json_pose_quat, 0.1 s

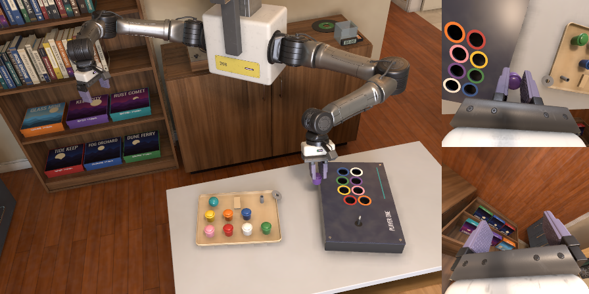R 534 -360 1090, 1 2 -100, 100 7 2, 94. L 468 489 947, 35 21 -91, 53 -85 1, 23. Base. Camera 1331 727 1860, -62 -43 -66, -50 86 -10
{"right": {"position": [0.534, -0.360, 1.090], "rotation": [0.001, -0.681, -0.732, -0.011], "gripper": 0.094}, "left": {"position": [0.468, 0.489, 0.947], "rotation": [0.052, -0.941, -0.270, -0.200], "gripper": 0.023}, "base": [0.000, 0.000, 0.000]}

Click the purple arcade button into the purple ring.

{"left": {"position": [0.435, 0.533, 0.949], "rotation": [0.060, -0.934, -0.293, -0.197], "gripper": 0.012}}
